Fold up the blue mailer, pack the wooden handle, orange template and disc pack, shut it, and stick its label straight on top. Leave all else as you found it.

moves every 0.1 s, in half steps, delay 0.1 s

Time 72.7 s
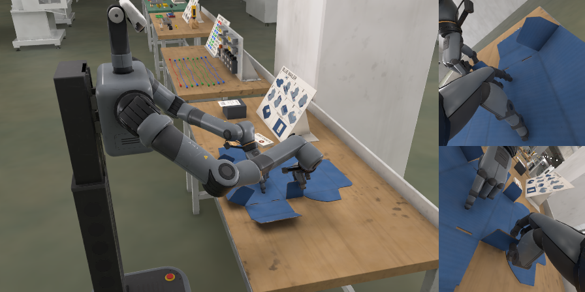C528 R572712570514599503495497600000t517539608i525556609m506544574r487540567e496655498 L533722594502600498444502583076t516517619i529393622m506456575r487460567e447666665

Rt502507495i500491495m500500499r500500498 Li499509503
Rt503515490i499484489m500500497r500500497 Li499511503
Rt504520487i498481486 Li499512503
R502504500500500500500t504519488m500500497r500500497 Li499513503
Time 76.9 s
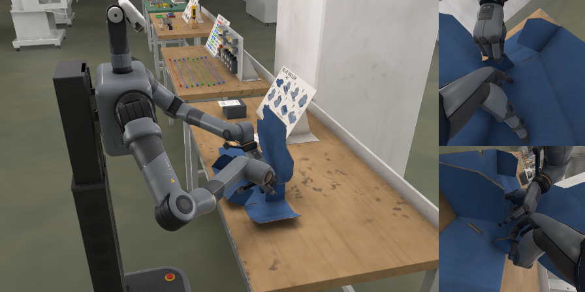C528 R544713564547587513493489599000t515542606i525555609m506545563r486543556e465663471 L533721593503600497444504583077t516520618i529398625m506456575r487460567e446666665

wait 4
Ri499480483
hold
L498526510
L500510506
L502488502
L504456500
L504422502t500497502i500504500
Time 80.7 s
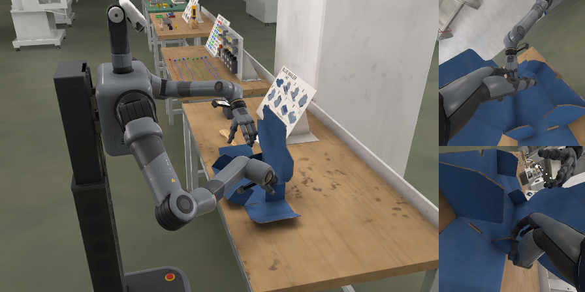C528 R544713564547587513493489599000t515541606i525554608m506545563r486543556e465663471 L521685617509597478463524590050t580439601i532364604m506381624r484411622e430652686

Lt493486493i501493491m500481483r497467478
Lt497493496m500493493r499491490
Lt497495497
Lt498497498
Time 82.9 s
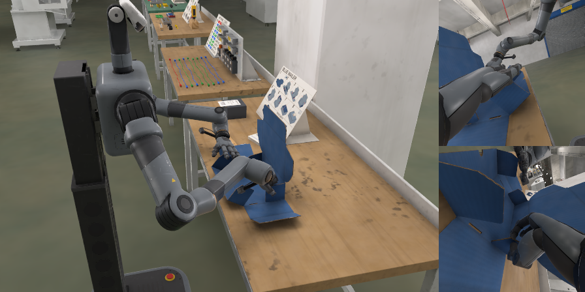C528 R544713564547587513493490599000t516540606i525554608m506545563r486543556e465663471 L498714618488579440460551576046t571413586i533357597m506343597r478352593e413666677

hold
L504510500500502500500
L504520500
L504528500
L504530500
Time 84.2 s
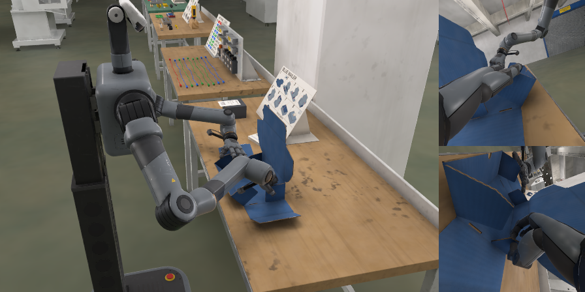C528 R544713564547587513493490599000t516540606i525554608m506545563r486543556e465663471 L507717620487579440461551576047t572413585i534355593m506343597r478352593e423668674

L548508513500500502500t498500501
L544514511500500504500t498499501
L532516509500500504500
L522514506500500504500
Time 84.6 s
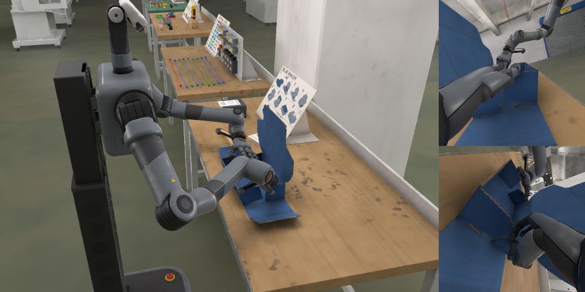C528 R544713564547587513493490599000t516540606i525554608m506545563r486543556e465663471 L516718622485578440460551576047t570412586i534354593m506343597r478352593e434668671

L514514504t500500501
L510516502t501501501
L508522502502498500500
L506526502
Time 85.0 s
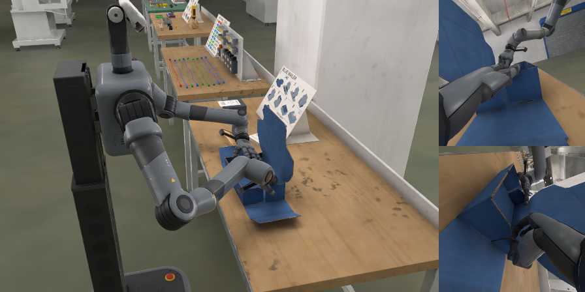C528 R544713564547587512493490599000t516540606i525554608m506545563r486543556e466663471 L519720623485578439460551576047t570412586i534354592m506343597r478352592e437667669

L502526502r500501501
Lt501501501
L502524502502500506500t501502501r500502502
Lt503504501
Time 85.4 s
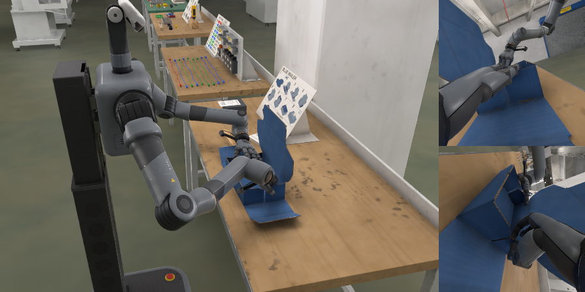C528 R544713564547587513493490599000t516541606i525554608m506545563r486543556e466663471 L520720623487579439461552576045t568410586i534354592m506343597r478352592e437668669

L500524502t505505502
Rt507514493i499484487 Lt504504502
Rt502505498i499494496 Lt505505502r500500498
Rt500499500i500501500 Lt503504501r500500498
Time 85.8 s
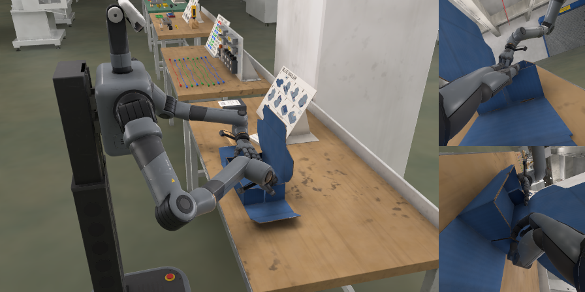C528 R544713564547587513493490599000t516541606i525554608m506545563r486543556e466663471 L520720623488579440462552576046t569411586i534354592m506343597r478353594e438668669

Rt500498500 Lr500500497
Rt500497500i500502500 Lt505506502r500499496
Rt500497500i500503500 Lt505505503
Rt500494500i500506500m500500502r500499502 Lt505506503r500499498
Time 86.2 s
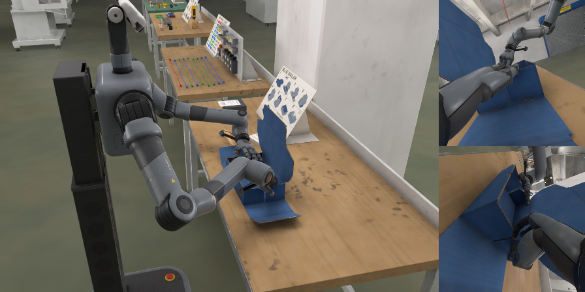C528 R544714564547588512493490599000t516538606i525555608m506546562r486543556e465663471 L520721623487579440461552576045t567410584i534354592m506343597r478353592e438668669

Rt501493502m500498507r500499505 Lt505506503r500500501
Rt501494501i500504501m500498511r500499505 Lt507507503r500500501
Rt501497501m500497511r500499505 Lt508508504r500501503
R506508502m500501512r500499505 Lr500503505
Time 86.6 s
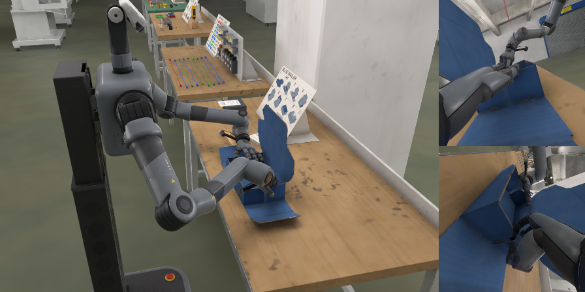C528 R544714563547588512493490599004t517532608i525561608m506544566r487542560e465663471 L520720623486578440461552576046t568411585i534354592m506343597r477351589e438667669

Rm500502511r500499504 L498522502t507508504r500503506
Rm500503511r500499503 Lr500503506
hold
Rm500503509 Lr500503505
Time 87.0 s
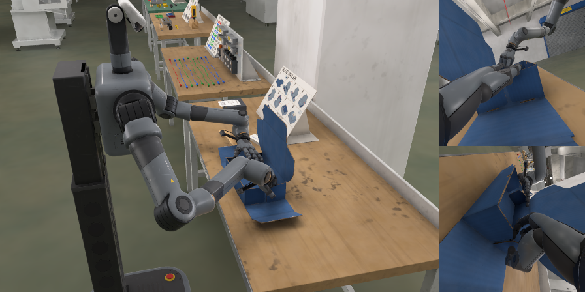C528 R543714563547587512493490599005t517530608i525562609m506543573r487541565e465663471 L520720623486578439461552576048t572413586i534354592m506343597r478351591e438667669

Rm500503508r500500501
Rm500501500 Lt505507503
Rt500497504i500505506
Rt499486512i501518515 Lt504506502
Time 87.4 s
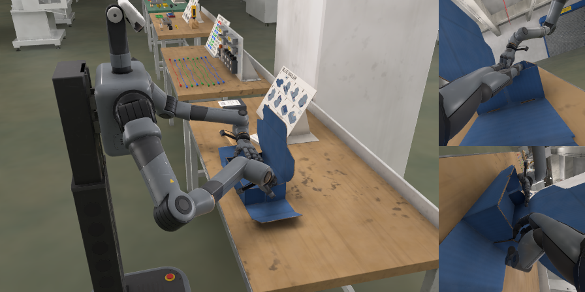C528 R543713563547587513493490599006t517530608i525562609m506543575r487540567e465663471 L520720623487579440461552576049t572414587i534354592m506343597r478353594e438667669

Rt500472515i503533515 Lt503505502r500501501
Rt500464510i503533508
Rt501471503i502525500 Lt504505502r500501500
hold
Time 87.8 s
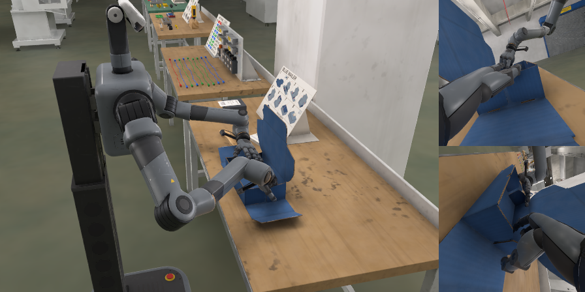C528 R544714564547587513493490599047t516505623i528593625m506544572r487540567e465663471 L520720623487579440461552576049t571414586i534354592m506343597r478354595e438667669

Rt500493498 Lt504504502r500500499
Rt500497499 Lr500499498
Rm500501504 Lr500499497
Lr500499497
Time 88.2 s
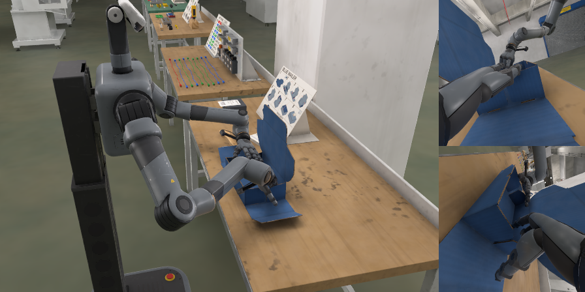C528 R544714564547587512493490599070t517488622i529605624m506544572r487540567e465663471 L520720623487579440461552576049t572414586i534354592m506343597r478354595e438667669

R508510498t500507502i500495502m500500505 Lr500499496
R508482496t500514502i499488502m500500503 Lt503504502r500498496
R508446494t500518501i499484501 Lr500499497
R506434490504506510500 Lr500500499
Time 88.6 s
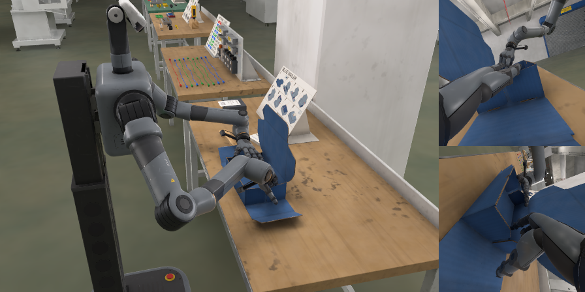C528 R544711563546588512493490599057t517496624i528596626m506544575r487540567e465662470 L520720623486578440461552576047t571412586i534354592m506343597r478351589e438667669

R504452478508514522500t500504500i499492499
R507472468509518528500t500503500i500496500 Lr500502503
R509486462511520528500 Lr500502503
R509492460511520528500 Lr500502504
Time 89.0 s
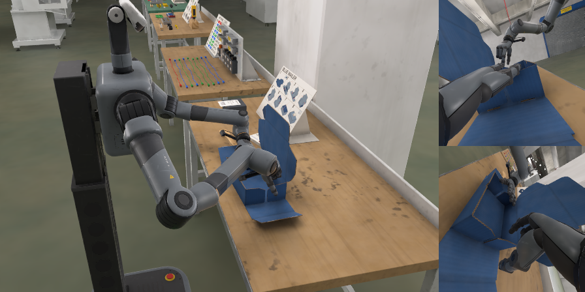C528 R545701557534593513506484599043t517505624i527586625m506544575r487540567e467657466 L520720623486578440460552576047t571412586i534354592m506343597r477350588e438667669

R509490460511520528500 Lr500503506
R509490460509520530500 Lt504506503r500504507
R509492460509520530500
R509494458511520528500 Lr500504506
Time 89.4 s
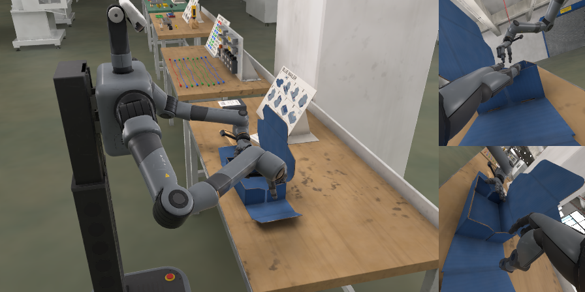C528 R545699548515597517525479595041t517507623i527585625m506544575r487540567e465654463 L520720623486579440461552576048t570413586i534354592m506343597r478352592e438667669

R509494458511520528500
R509492458509520530500 Lt504505503
R509492460509520530500
R511494460511520528500
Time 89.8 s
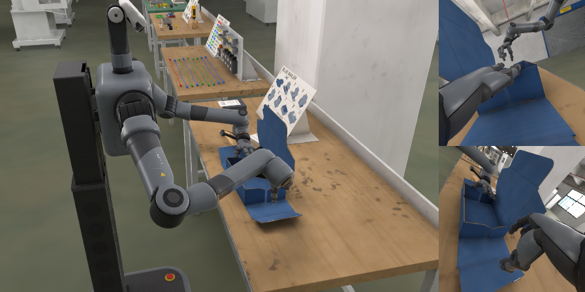C528 R546696539498597524544479587041t517507623i527585625m506544575r487540567e463651460 L520720623487579440461552576048t571413586i534354592m506343597r478353593e438667669

R511494460511520528500 Lt505505502
R509494458509520528500
R509494458509520530500
R509494458511518530500
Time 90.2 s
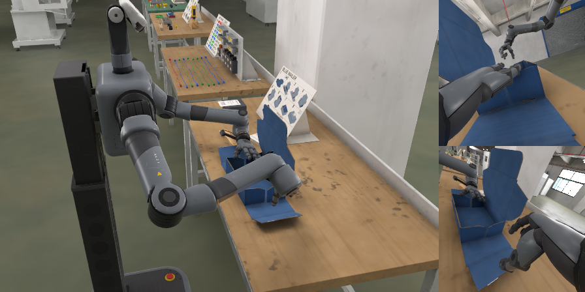C528 R546695530482592534561483578041t517507623i527585625m506544575r487540567e462649459 L520720623487579440461552576048t572413586i534354592m506343597r478353594e438667669

R509494458511518528500
R509496458509520528500 Lr500502503
R509496460509520528500 Lt503504502
R509502462511520530500 Lr500502502
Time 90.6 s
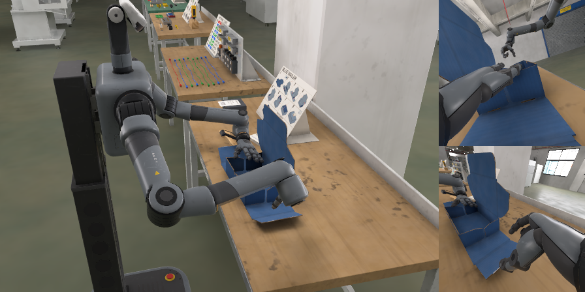C528 R547693521469584545574492566041t517507623i527585625m506544575r487540567e461648458 L520720623487579440461552576048t572413586i534354592m506343597r478353593e438667669

R507510464511520528500
R507536474506514520500
R506566486502506510500 Lr500501500
R506590496 Lr500500499
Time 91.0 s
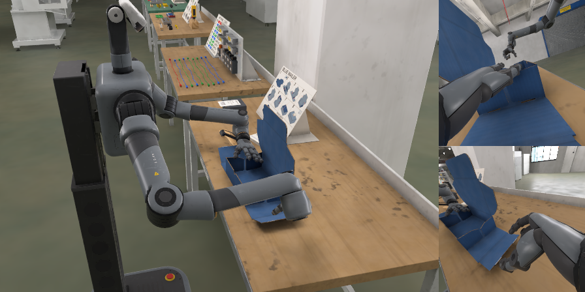C528 R547697514461574555582501557041t517507623i527585625m506544575r487540567e461649458 L520720623487579440461552576048t572413586i534354592m506343597r478354595e438667669

R504598500 Lr500500498
R504572502 Lr500499496
R504530504 Lt502503502r500498495
Lr500499496
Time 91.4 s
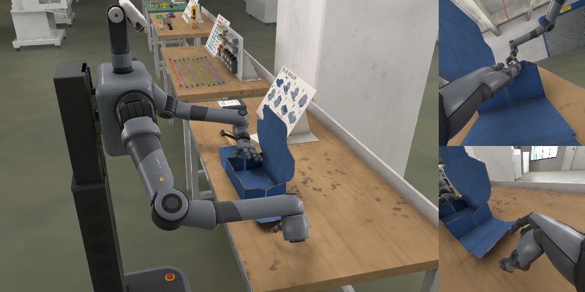C528 R547713514461574555582502557041t517507623i527585625m506544575r487540567e462656463 L520720623487579440461552576048t571413586i534354592m506343597r478353593e438667669

Lr500500499
Lt504505503r500502503
hold
R504502500 Lr500502504
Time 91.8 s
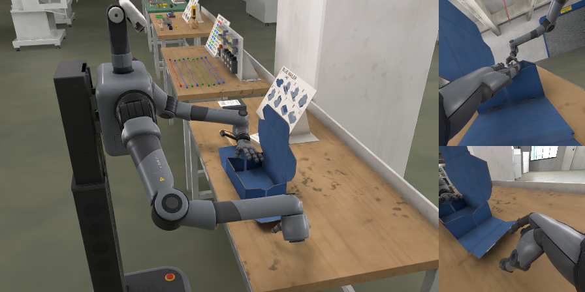C528 R547714514461574555582502557041t517507623i527585625m506544575r487540567e462656463 L520721623486579440461552576047t570412586i534354592m506343597r478351589e438667669

Lt504505502r500503506
R504502502 Lr500504506
R504502502 Lr500503505
Lt505506502
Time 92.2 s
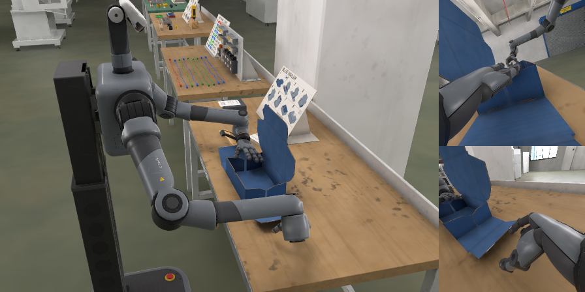C528 R548714514461574555582502557041t517507623i527585625m506544575r487540567e463656464 L520720623487579440461552576047t570412586i534354592m506343597r478353593e438667669

hold
hold
Re492526516
Re487550536 Lt506506502r500502503e502500500
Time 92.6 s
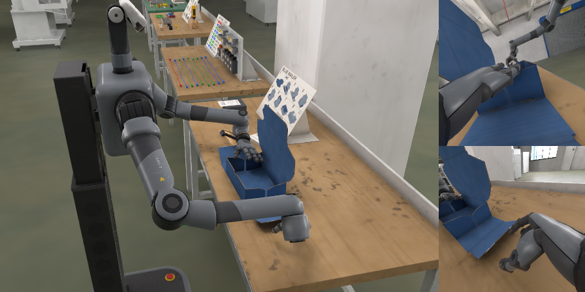C528 R548714514461574555582502557041t517507623i527585625m506544575r487540567e463656464 L520720623487579440461552576047t570412586i534354592m506343597r478352592e438667669

R502502502500500500500e487556546
Re491552550
R504502502e497548554
R504502502e501546560 Lt505506503
